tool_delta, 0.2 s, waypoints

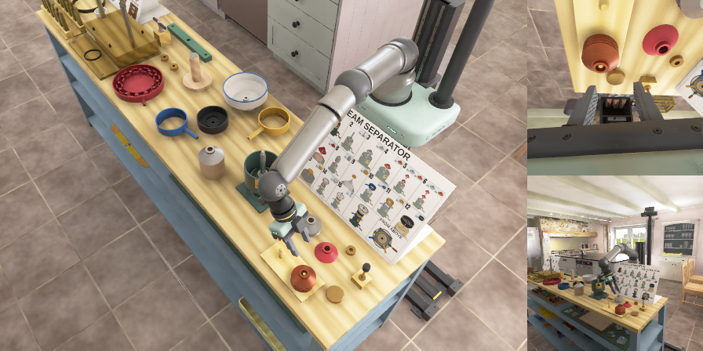R 107 1098 586, 37 88 -29, 62 -1 78, 46. Base. Camera 2049, 0 80 60, 100 0 0

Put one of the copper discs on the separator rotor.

R491482541508500515500 B500500500
